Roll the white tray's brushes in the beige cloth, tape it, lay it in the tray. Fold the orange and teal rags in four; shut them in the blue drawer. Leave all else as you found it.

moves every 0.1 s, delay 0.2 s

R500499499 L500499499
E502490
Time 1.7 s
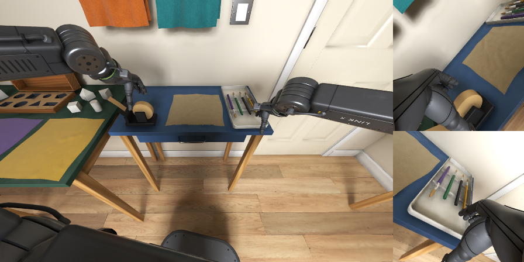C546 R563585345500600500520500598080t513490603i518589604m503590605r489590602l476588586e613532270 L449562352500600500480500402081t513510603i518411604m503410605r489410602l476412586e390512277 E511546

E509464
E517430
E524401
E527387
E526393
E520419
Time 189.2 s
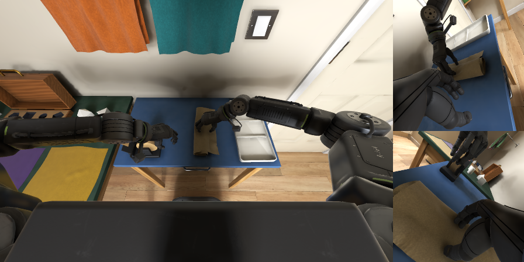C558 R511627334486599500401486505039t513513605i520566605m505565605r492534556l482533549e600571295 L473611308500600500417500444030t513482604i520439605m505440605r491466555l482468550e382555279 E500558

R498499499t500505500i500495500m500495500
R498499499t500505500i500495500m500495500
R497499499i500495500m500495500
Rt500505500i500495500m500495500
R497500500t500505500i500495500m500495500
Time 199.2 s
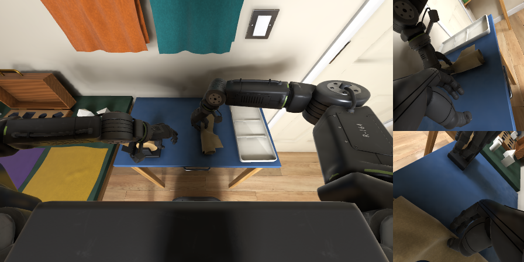C558 R508621334527596500404527505038t513514605i521565607m506565606r492534553l482533547e586558307 L474610308500600500417500444030t513482604i520439605m505440605r491466555l482468550e382555278 E500558

R504496499500500509500r500500502l500500501
R503495499500500509500l500500501
R504495499500500509500r500500501l500500501
R504495499500500508500
R505494499500500508500l501500501
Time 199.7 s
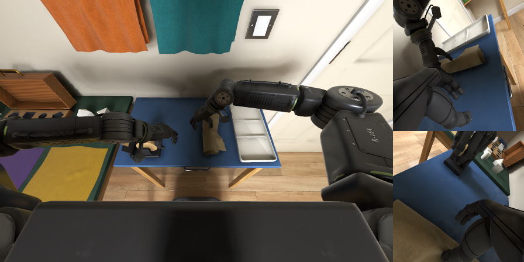C558 R509620334514599500401514505056t513505605i520573605m505574605r491534555l481534549e592560304 L473610308500600500417500444030t513482604i520439605m505440605r491466555l482468550e382555278 E500558

R505493499500500508500
R506491499500500509500
R507490499500500509500l500499501
R507489499500500509500
R507488499500500508500
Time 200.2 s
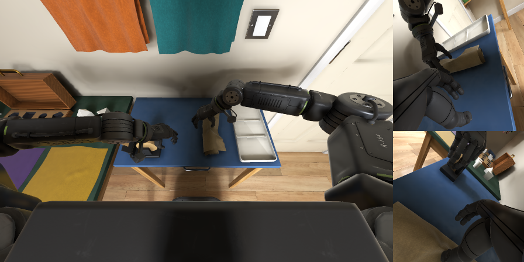C558 R510617334502600500400502505056t513505605i520573605m505574605r492534555l482533550e598562299 L473610308500600500417500444030t513482604i520439605m505440605r491466555l482468550e382555278 E500558

R507488499500500508500
R507488499500500507500
R507490499500500506500
R505492499500500505500
R503494499
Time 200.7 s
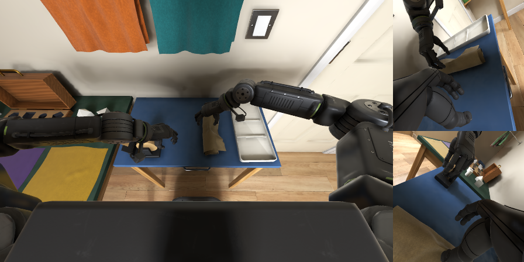C558 R513612334490600500401490505056t513505605i520573605m505574605r492534555l482532550e603563295 L473610308500600500417500444030t513482604i520439605m505440605r491466555l482468550e382555279 E500558

R502497499500500502500
hold
hold
R500499499
hold
